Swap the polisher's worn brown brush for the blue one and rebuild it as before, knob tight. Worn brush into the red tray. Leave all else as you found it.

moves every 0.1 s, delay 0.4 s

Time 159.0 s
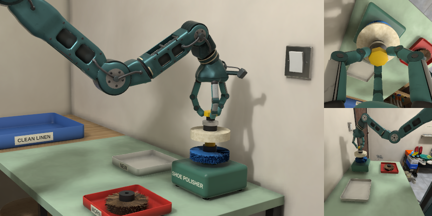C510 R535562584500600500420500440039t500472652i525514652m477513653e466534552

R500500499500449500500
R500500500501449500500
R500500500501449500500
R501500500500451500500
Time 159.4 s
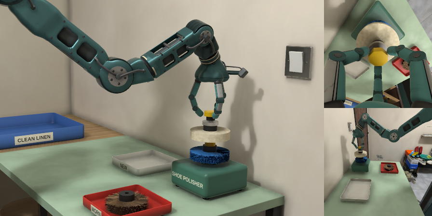C510 R535562584500600499450499413046t500469652i527516652m473516652e469531550

R501499500500453500500t500501500i500500501m501499500
R500499500501468500500t500504500i497498500m504498500
Ri496498500
R500501500500498500500t500504500i496497500m504498500
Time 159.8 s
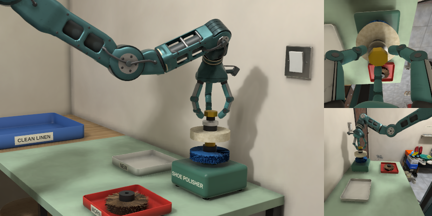C510 R535562584500600500521499402051t500466652i528516652m471517652e477520549

R500500500499501500500t500504500i496498500m504498500
R500500500499515500500t500504500i497498500m504498500
R500500500500533500500t500500501i498499499m501499499
R500501500500546500500t500508497i487493495m512493495
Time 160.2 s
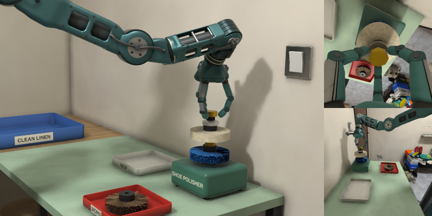C510 R535562584500600501548500412043t500470652i525515652m474515652e481513550

R499500500500550500500t500517492i478487488m522487488
R499500500500551500500t500522489i472484483m528484483
R499500500500551500500t500520490i474485484m526485484
R499499501500550500500t500520491i474485485m526485485
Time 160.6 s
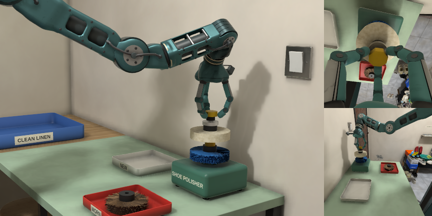C510 R536562584500600499510499401038t500472652i523513652m477514652e476522549

R499499501500549499500t500517493i477487488m523487488
R499499501500534499500t500507497i490494496m510494496
Rt500499500i500500501m500500501
Rt500499500i501500500m499501500
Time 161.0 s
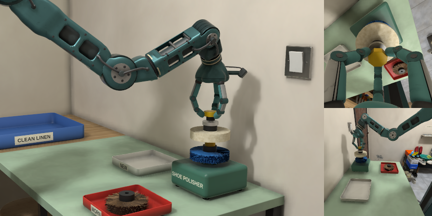C510 R536563584499600500441499419035t500474651i522513651m478513651e468532550

R500499500500499500500t500499500i501501500m499501500
R500500500500484500500t500498500i501501499m498501499
R500500500500465500500t500497499i502501499m497502499
R500500500500453500500t500497500i502501499
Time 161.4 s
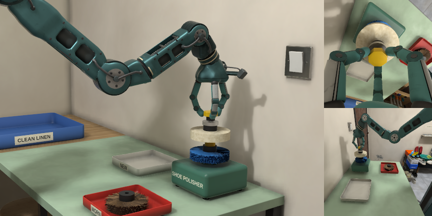C510 R535562584500600500420500440039t500472652i524514652m476514652e466534552

R500500499500450500500t500499500m498501500
R501500500500449501500i502501500
R501500500500449501500t500499501i502501501m498501501
R501500500501450500500t500498501i502501501
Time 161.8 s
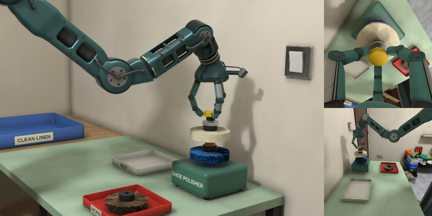C510 R535562584500600499451500413044t500469651i526515651m474515651e469531550

R500500500501453500500t500500501i500500501m500500501
R500499500501469500500t500504500i497498500m503498500
R500499500500487500500t500505500i496498500m504498500
Rt500505500i496498500m504498500
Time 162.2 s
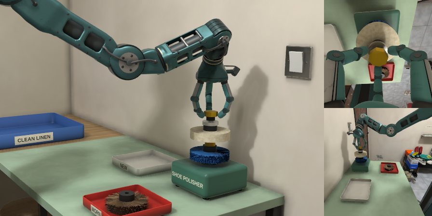C510 R535563584500600500521500402048t500468652i528516652m472516652e477520550

Rt500504500i496498500m504498500
Rt500506498i493496498m507496498
Rt500514494i482490491m517490492
R500500500500502500500t500518492i477487488m521488488
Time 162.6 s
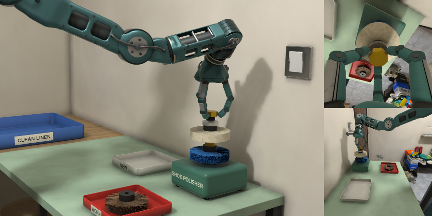C510 R535562584500600500548500412040t500472652i525514652m475514652e481513551

R500500500500515500500t500512495i484491492m515491493
R500499500500533500500
R500499500500546500500i485491493
R500500500500550499500m514492493
R500500500500550499500t500512495i484490492m515491493
